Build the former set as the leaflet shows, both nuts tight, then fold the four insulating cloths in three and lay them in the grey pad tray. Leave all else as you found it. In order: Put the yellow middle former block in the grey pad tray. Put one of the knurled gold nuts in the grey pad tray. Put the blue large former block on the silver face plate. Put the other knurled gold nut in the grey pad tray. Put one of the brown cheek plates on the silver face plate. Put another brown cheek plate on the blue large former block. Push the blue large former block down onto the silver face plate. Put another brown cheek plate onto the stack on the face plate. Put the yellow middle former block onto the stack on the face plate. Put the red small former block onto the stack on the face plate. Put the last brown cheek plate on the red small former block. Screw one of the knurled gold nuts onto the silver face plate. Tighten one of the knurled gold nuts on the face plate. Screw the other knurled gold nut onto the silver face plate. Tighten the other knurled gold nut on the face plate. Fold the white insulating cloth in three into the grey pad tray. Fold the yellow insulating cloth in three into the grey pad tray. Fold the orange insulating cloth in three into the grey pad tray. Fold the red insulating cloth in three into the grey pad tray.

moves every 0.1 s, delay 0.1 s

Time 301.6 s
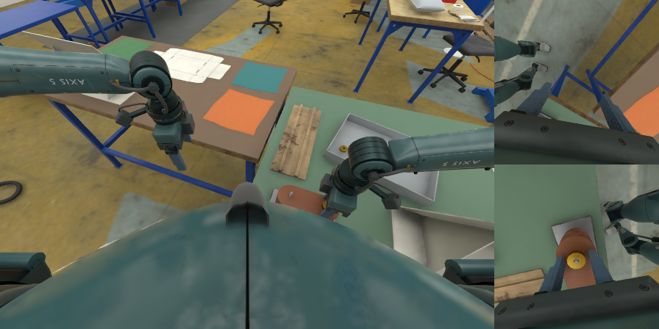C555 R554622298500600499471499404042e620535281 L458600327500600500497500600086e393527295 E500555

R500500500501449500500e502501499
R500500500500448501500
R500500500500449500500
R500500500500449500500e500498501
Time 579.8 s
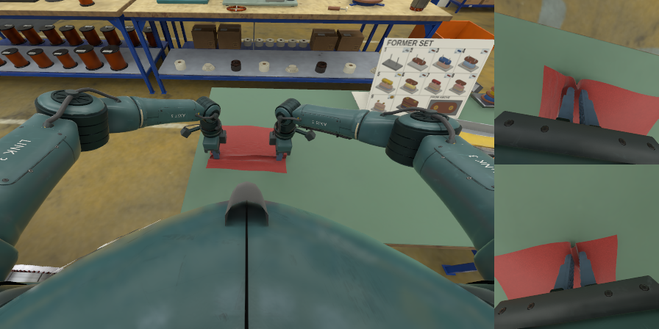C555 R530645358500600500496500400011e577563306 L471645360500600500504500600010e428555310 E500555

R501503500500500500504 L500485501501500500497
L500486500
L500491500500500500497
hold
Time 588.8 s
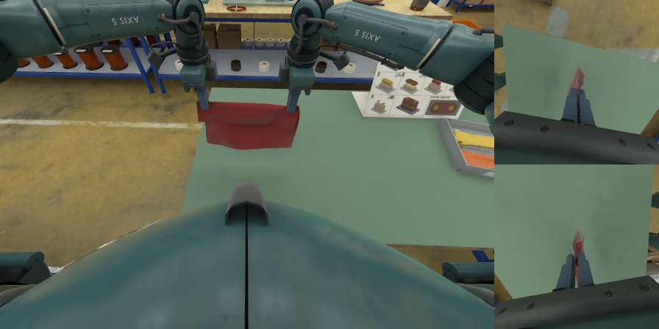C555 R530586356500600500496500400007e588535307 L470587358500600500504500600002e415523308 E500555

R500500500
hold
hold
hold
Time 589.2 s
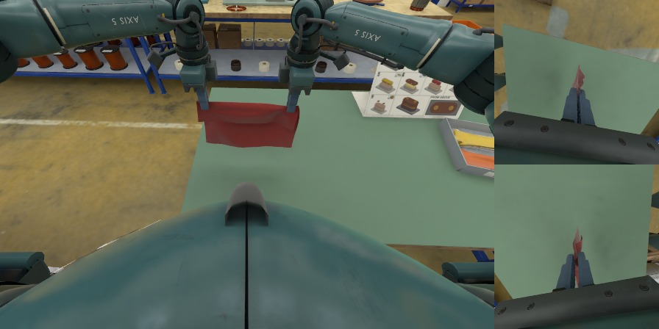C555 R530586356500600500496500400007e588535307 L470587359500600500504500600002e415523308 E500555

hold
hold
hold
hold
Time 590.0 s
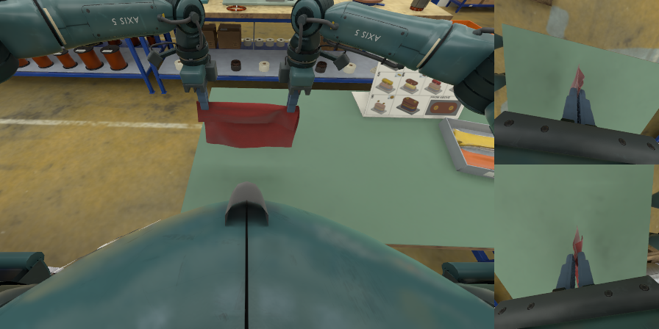C555 R530586356500600500496500400007e588535307 L470587359500600500504500600002e416523308 E500555

hold
hold
B500498500
B500495499
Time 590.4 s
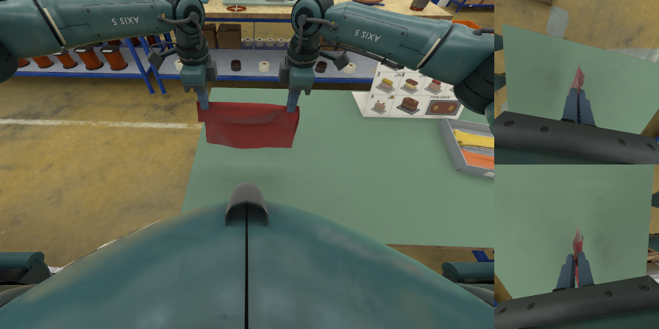C555 R530586356500600500496500400007e588535307 L470587359500600500504500600002e416523308 E500555

B500492499
B500489499
B500486498
B500483498
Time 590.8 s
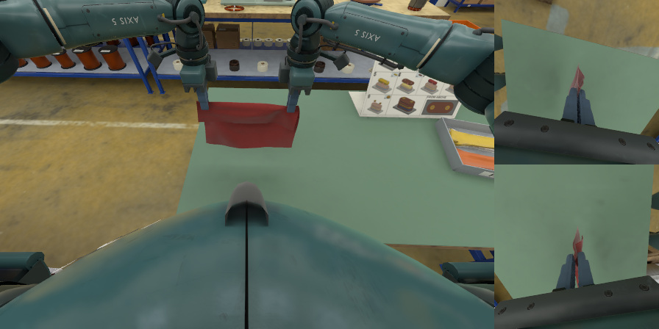C555 R530586356500600500496500400007e587535307 L470587359500600500504500600002e415523308 E500555

B500480498
B500477497
B500475497
B499473497
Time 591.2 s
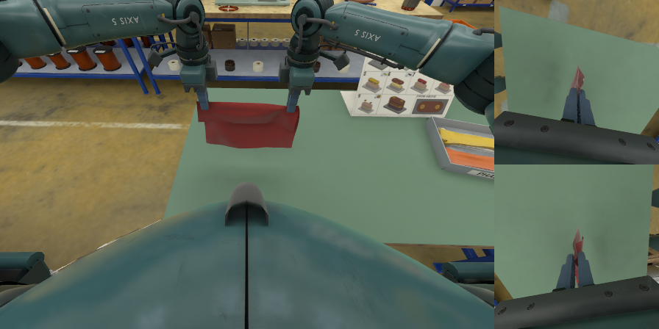C555 R530586356500600500496500400007e586534307 L470587359500600500504500600002e414523308 E500555

B499471496
B500469496
B500467496
B500465496
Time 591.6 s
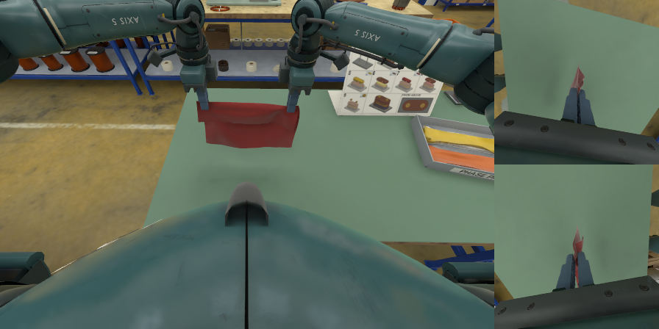C555 R530586356500600500496500400007e586535307 L470587359500600500504500600002e414523308 E500555

B500465495
B500463495
B499462495
B499462495
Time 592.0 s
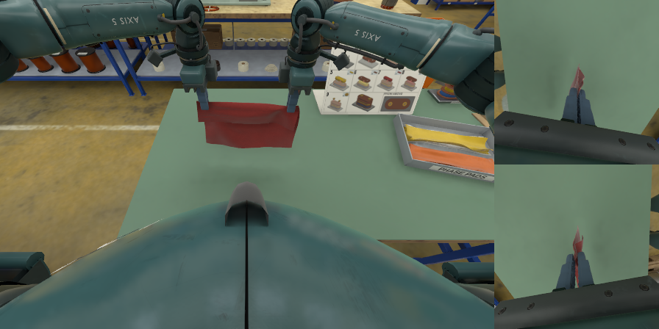C555 R530586356500600500496500400007e585535307 L470587359500600500504500600002e413523308 E500555

B500461495
B500462496
B500461496
B500462495
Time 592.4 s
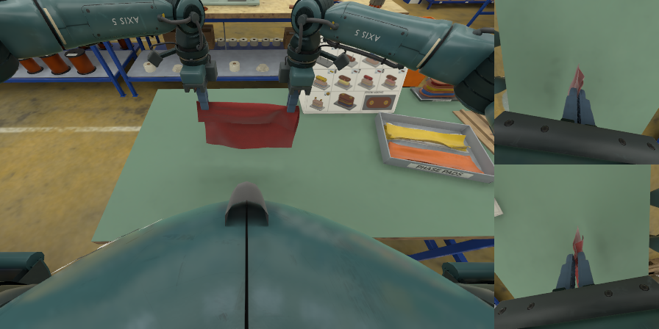C555 R530586356500600500496500400007e585534307 L470587358500600500504500600002e413523308 E500555

B500463495
B499464495
B499466496
B500467496
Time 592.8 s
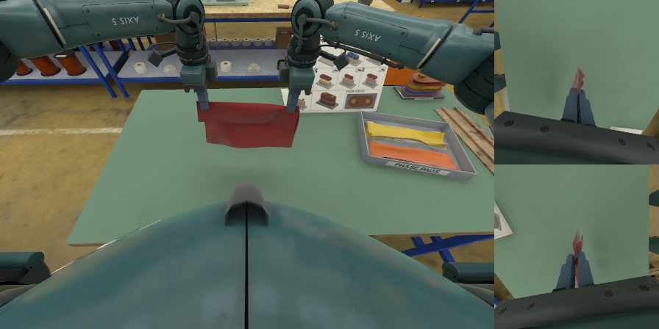C555 R530586356500600500496500400007e585534307 L470587358500600500504500600002e413523308 E500555

B500468496
B500471496
B500473497
B500475497
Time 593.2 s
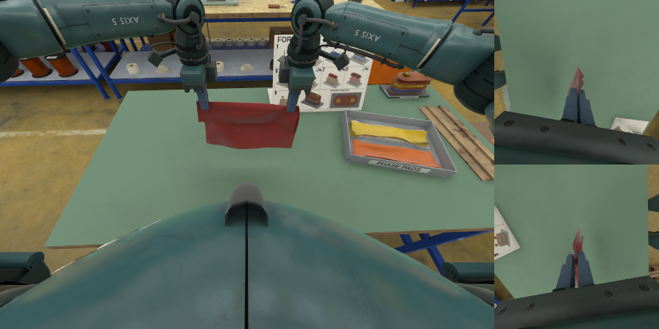C555 R530586356500600500496500400007e586535307 L470587358500600500504500600002e414523308 E500555

B500477497
B500480497
B500483498
B500486498
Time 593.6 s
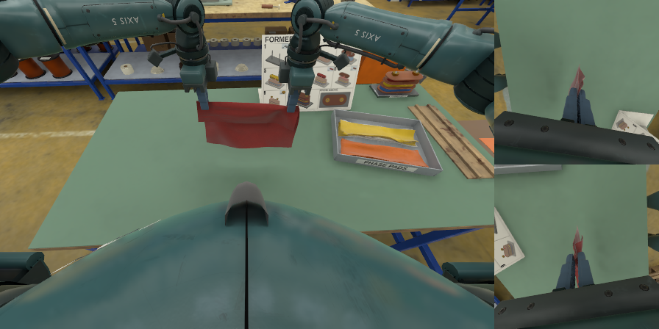C555 R530586356500600500496500400007e586535307 L470587359500600500504500600002e414523308 E500555

B500489499
B499491499
B499494499
hold
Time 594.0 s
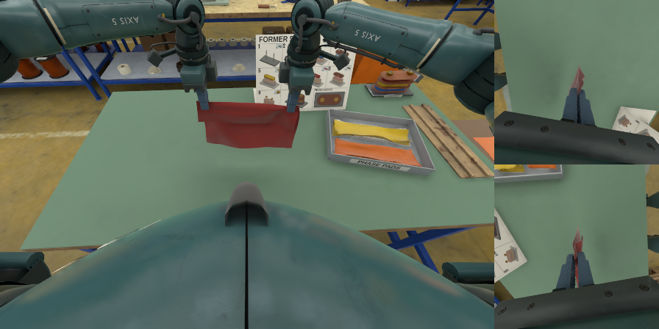C555 R530586356500600500496500400007e587534307 L470587358500600500504500600002e415523308 E500555

B501498500
B502496499
B502492498
B503488496
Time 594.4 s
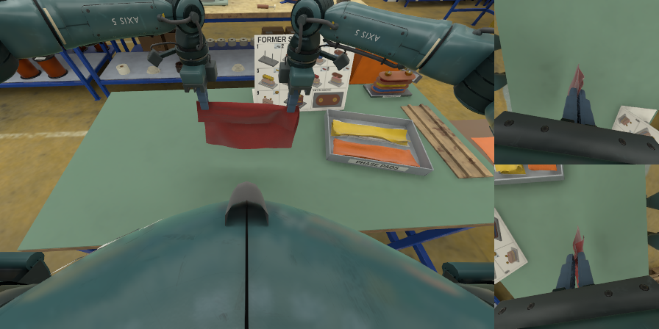C555 R530586356500600500496500400007e588535307 L470587359500600500504500600002e416523308 E500555

B504485495
B505482494
B505479494
B506476493
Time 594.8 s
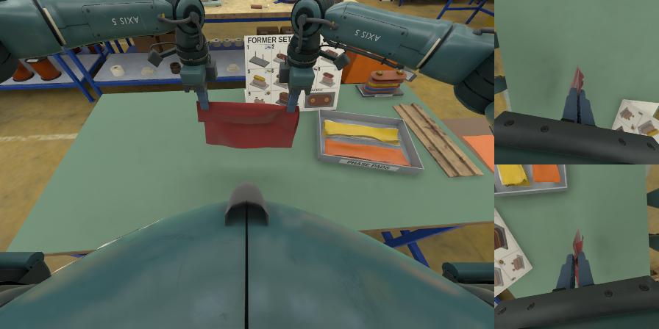C555 R530586356500600500496500400007e586534307 L470587359500600500504500600002e414523307 E500555

B506474492
B507471491
B508469490
B508467490
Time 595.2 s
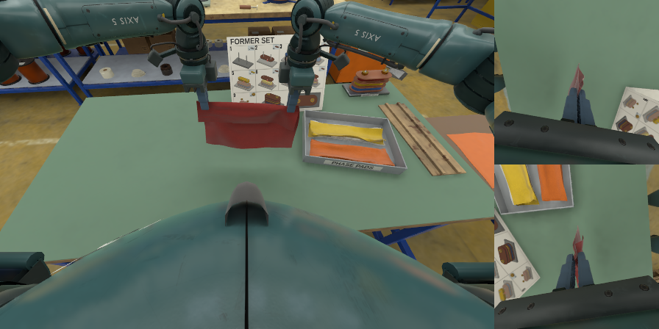C555 R530586356500600500496500400007e586535307 L470587359500600500504500600002e414523307 E500555

B509465489
B509464489
B509463488
B509463488
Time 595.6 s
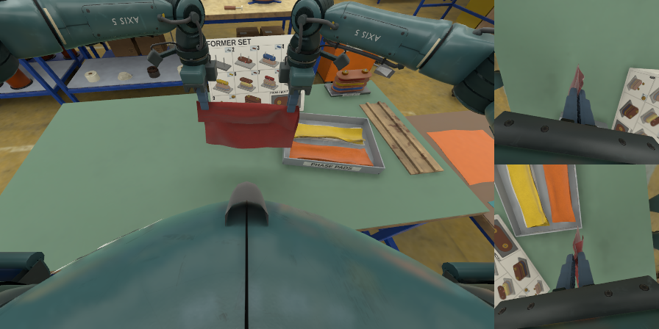C555 R530586356500600500496500400007e585534307 L470587358500600500504500600002e413523307 E500555

B509462488
B510462488
B510462488
B509462488
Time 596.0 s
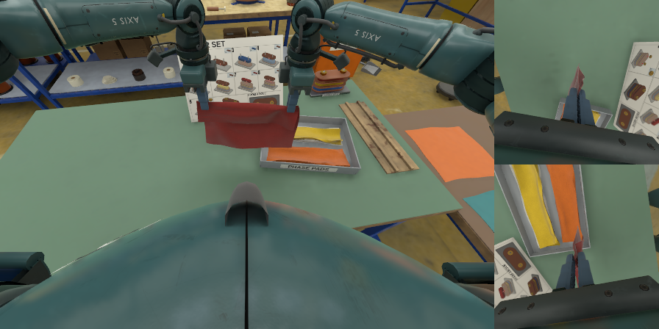C555 R530586356500600500496500400007e585535307 L470587359500600500504500600002e413523307 E500555

B509463489
B509464489
B509465489
B508467490
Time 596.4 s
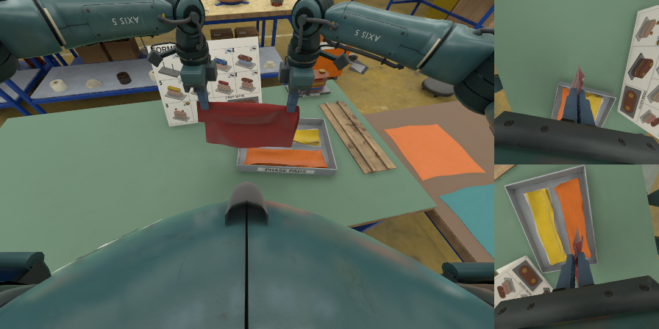C555 R530586356500600500496500400007e585535307 L470587359500600500504500600002e413523307 E500555

B508469490
B507471491
B506474492
B506476493
